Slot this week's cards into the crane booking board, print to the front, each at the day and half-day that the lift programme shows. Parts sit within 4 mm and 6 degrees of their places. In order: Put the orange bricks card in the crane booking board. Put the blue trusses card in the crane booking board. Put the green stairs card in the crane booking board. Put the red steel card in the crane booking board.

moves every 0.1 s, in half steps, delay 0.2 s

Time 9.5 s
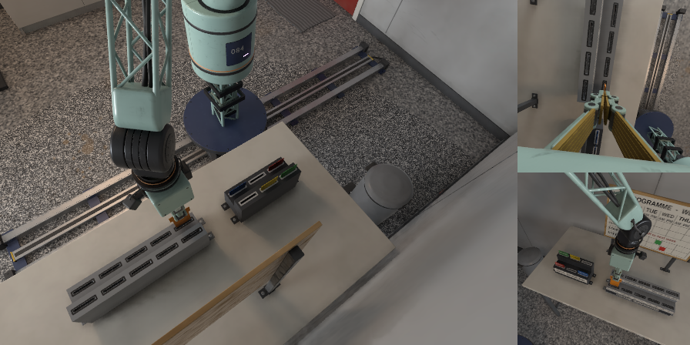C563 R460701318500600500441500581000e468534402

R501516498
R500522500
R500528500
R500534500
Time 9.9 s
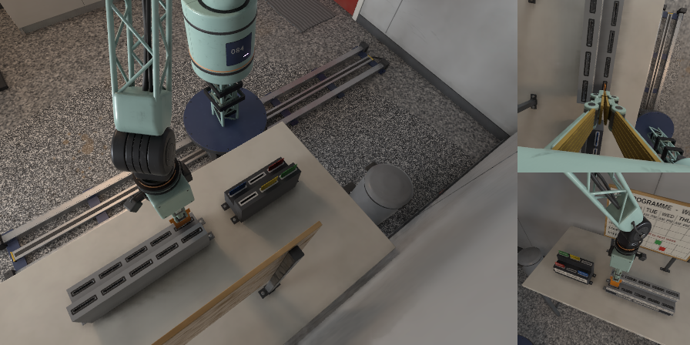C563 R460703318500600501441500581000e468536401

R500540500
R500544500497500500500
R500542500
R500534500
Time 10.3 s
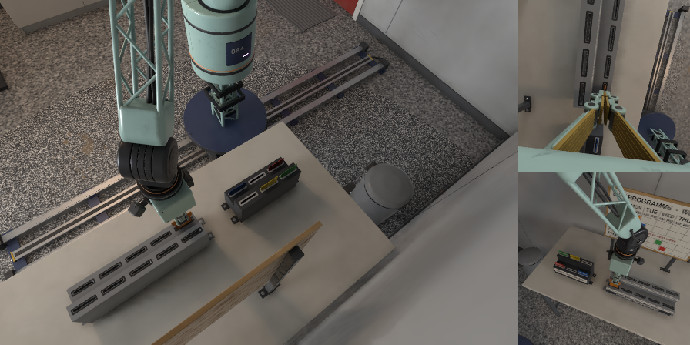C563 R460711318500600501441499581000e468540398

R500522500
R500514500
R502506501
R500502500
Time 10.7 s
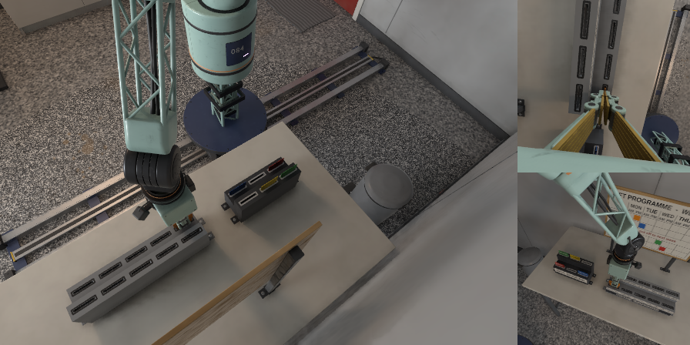C563 R460718318500600500441500581000e467544395

hold
hold
R500500500500500500510
R500500500500500500507
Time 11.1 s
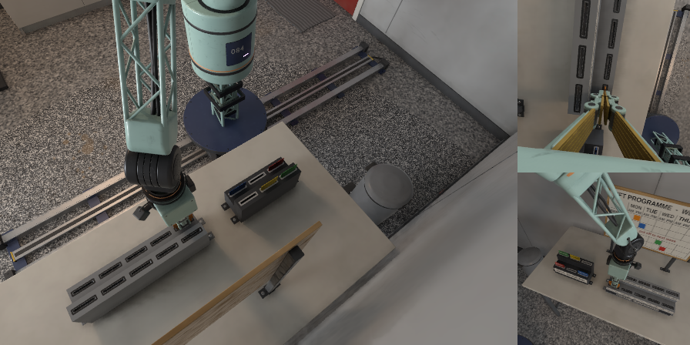C563 R460718318500600500441500581000e467544395

hold
hold
hold
hold
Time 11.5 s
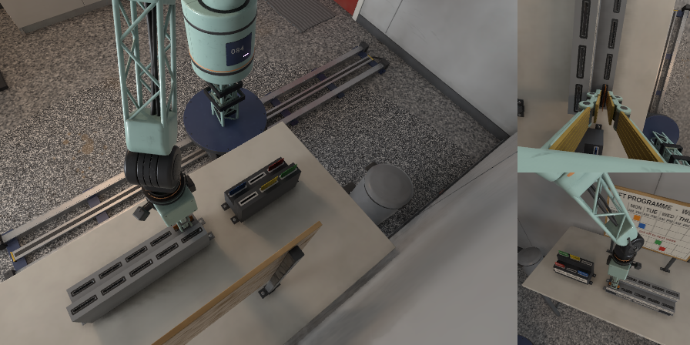C563 R460718318500600500441500581016e467544395

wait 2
R500486500
R502472501
R503454502
R508446506
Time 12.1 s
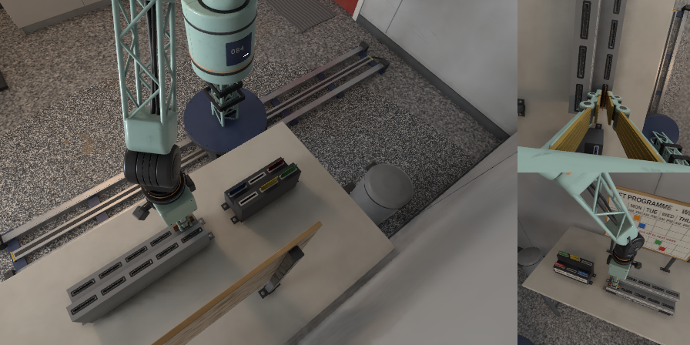C563 R460717318500600500441500581013e467544395

R528450522
R553464539
R574478552
R580486560
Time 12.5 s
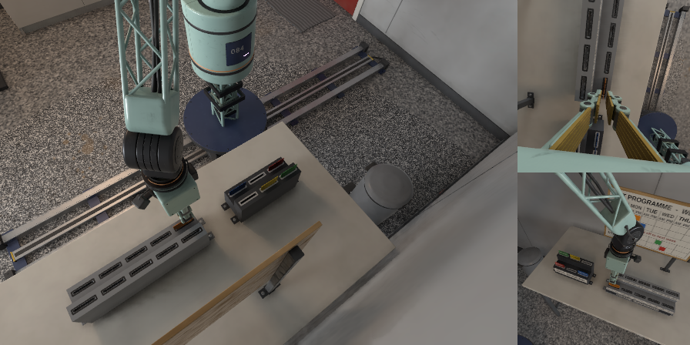C563 R464706321500600499441501581013e469536401

R583496562
R583500559
R579506559
R574510555
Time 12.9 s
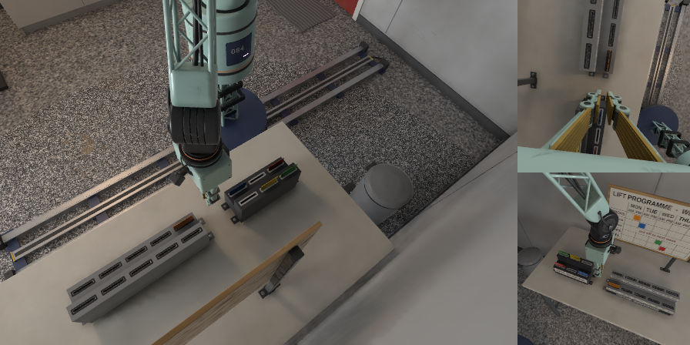C563 R482704334499600498441501581013e480528408

R561516545
R545522533
R525524520
R511522509
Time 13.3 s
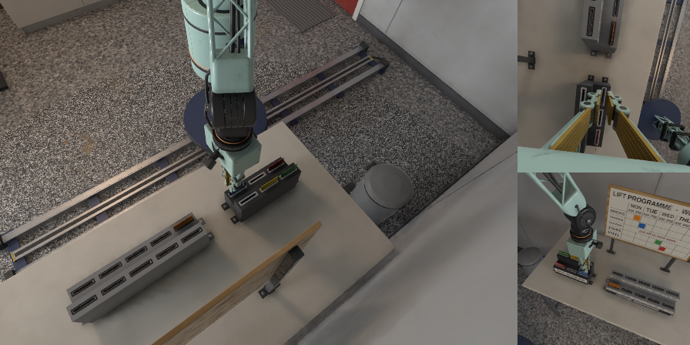C563 R496707345499600499441500581013e490524412

hold
R500504500
hold
hold
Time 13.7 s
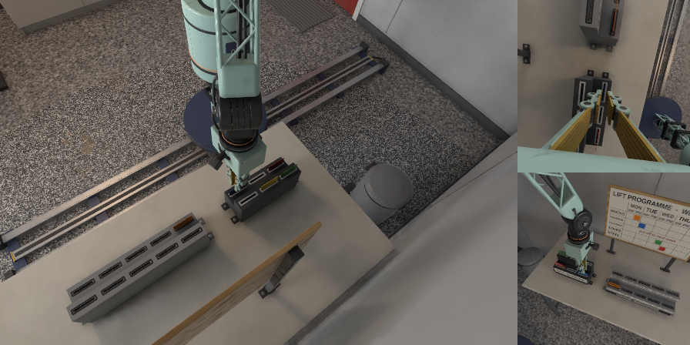C563 R499710347499600500441500581013e492526410

R500512500
R500524500
R500534500
R500534500
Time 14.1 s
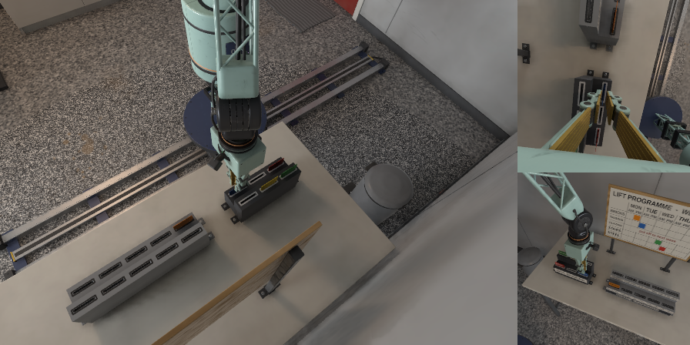C563 R499712347500600500441500581013e492527410

R500526500
R500516500
hold
hold
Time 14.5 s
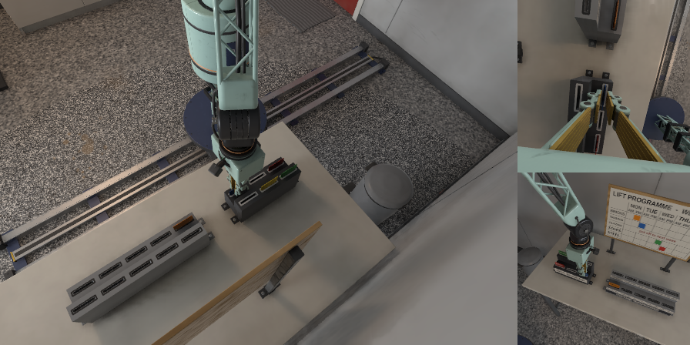C563 R499718346500600500441500581013e492531405

hold
R500500500500500500487
hold
hold
hold
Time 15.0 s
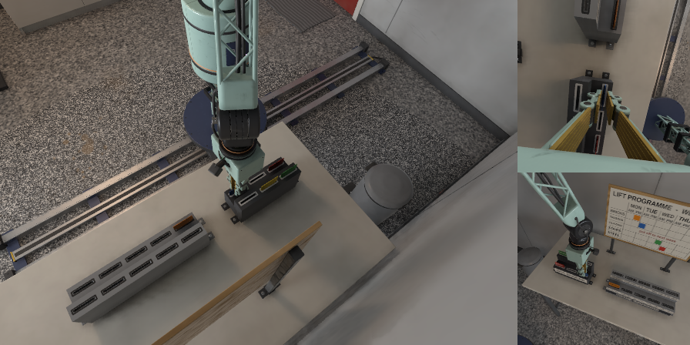C563 R499718347500600500441500581013e492531405

hold
hold
hold
hold
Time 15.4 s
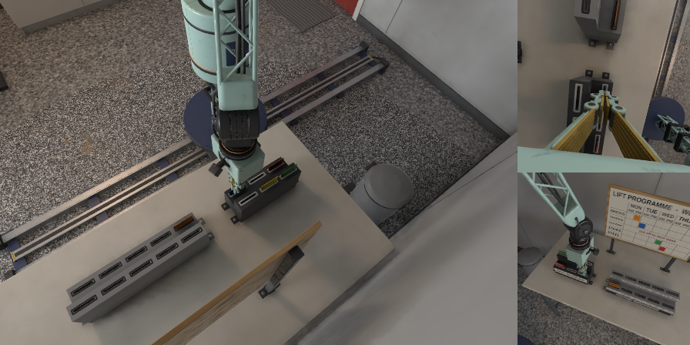C563 R499718347500600500441500581000e492531405

R500486500
R500468500
R500448500
R500438500
R500434500
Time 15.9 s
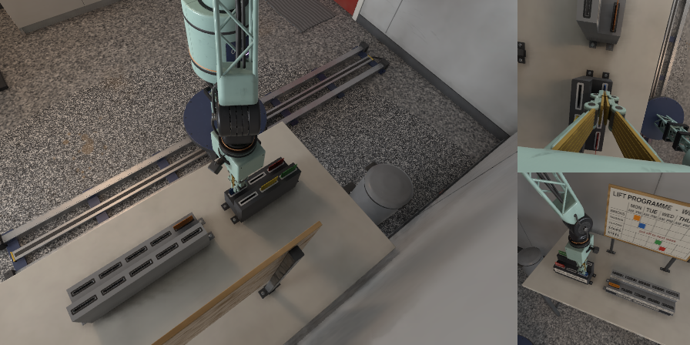C563 R499714347500600499441500581000e492529407

R497436498
R485440483
R470446467
R452454445
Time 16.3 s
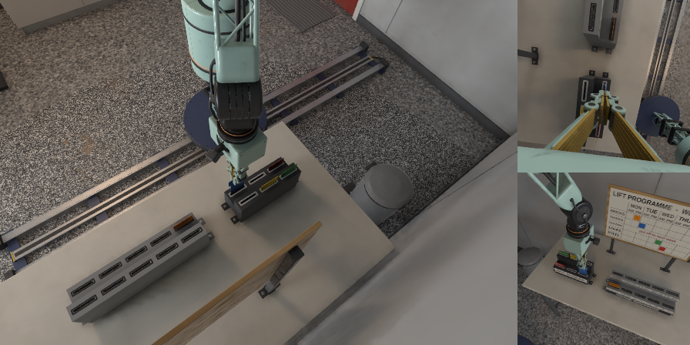C563 R498700346500600499441501581000e491521416

R437464428
R429472419
R427476418
R427478418
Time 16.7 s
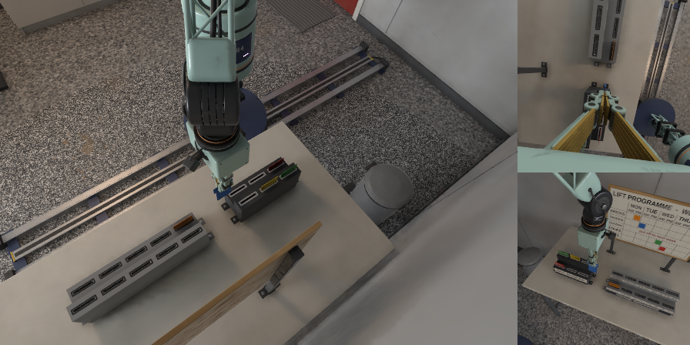C563 R487690334501600501441500580000e485520416

R427482418
R427484418
R425488417
R427494418
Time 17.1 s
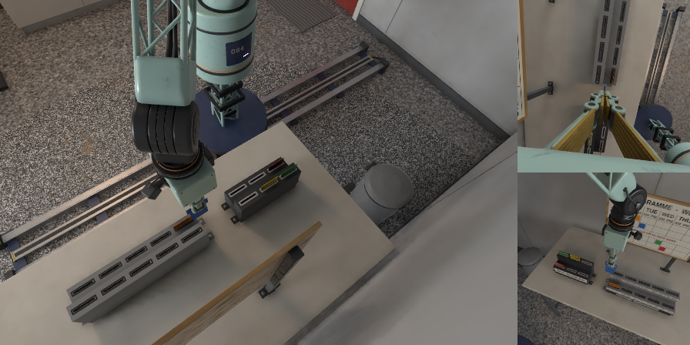C563 R472685316501600501441499581000e476527409

R432504424
R445518440
R460528457
R477530474
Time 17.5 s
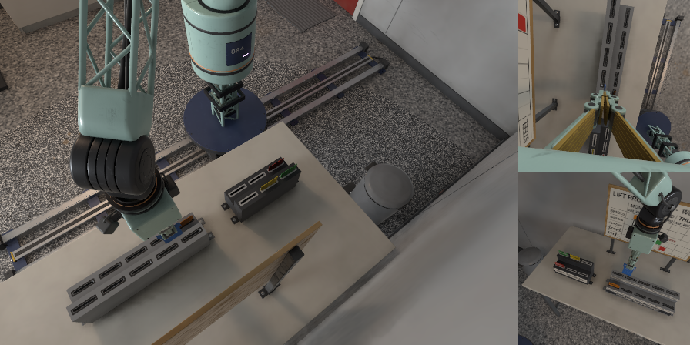C563 R457684300501600502441499581000e467537400

R490526490
R500516497
hold
hold
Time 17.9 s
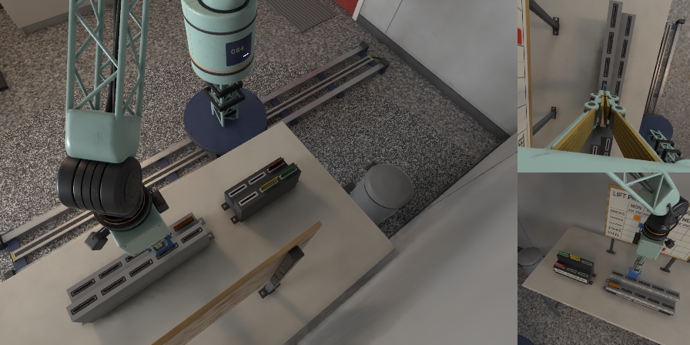C563 R453689295500600500441500581000e464544395

hold
R502506501
R502512501
R500518500
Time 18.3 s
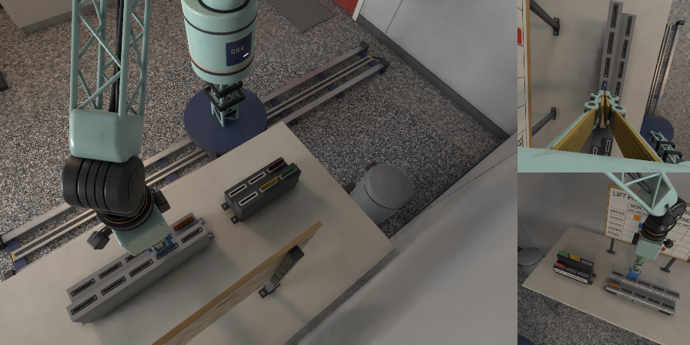C563 R453690295500600500441500581000e465543396

R500522500
R500528500
R500534500
R500540500
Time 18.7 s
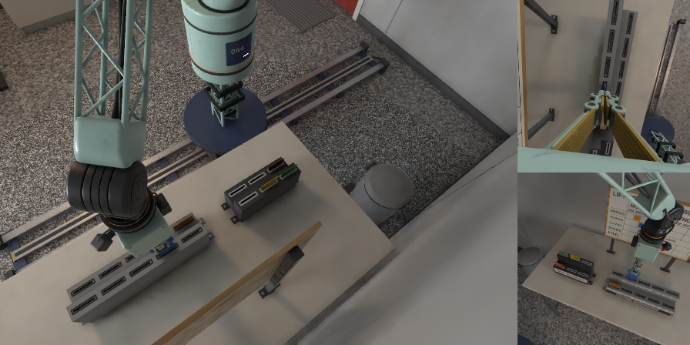C563 R453693296500600500441500581000e465545394

R500544500
R500542500
R500534500
R502520501
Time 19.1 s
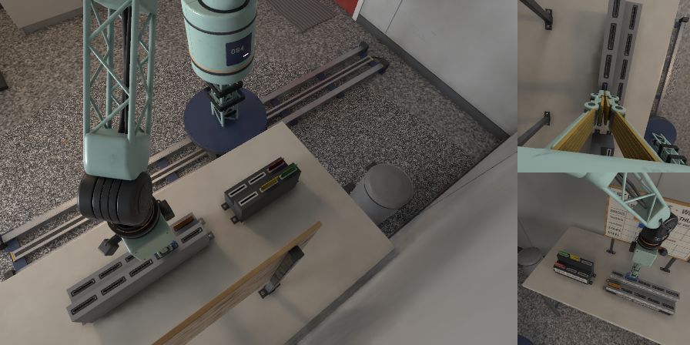C563 R453703296500600500441500581000e464549391

R500514500
hold
hold
hold
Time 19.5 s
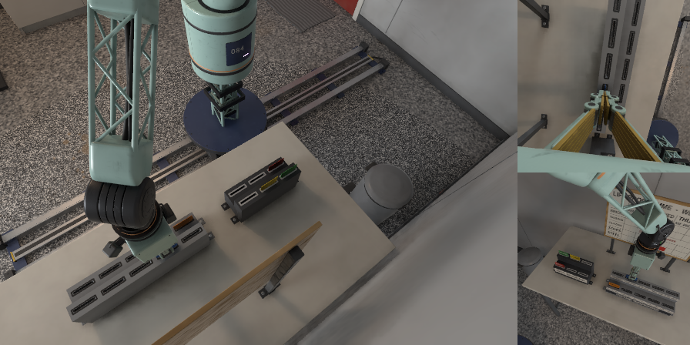C563 R453707296500600500441500581000e464552390

hold
R500502500500500500510
R500502500500500500507
hold
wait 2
